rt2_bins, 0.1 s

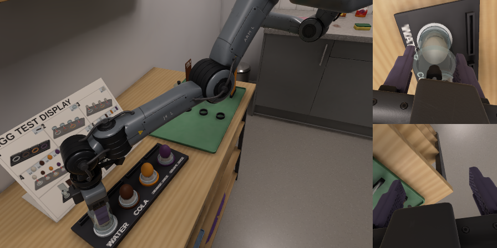R 523 -147 152, 0 0 -100, 0 -100 0, 94. L 75 807 103, 0 8 -100, 100 2 0, 56. Base. Camera -367 797 680, 65 -43 -63, -58 -81 -4

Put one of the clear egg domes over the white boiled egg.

0 128 128 128 128 128 128 0 128 127 127 128 128 128 120 128 128 128
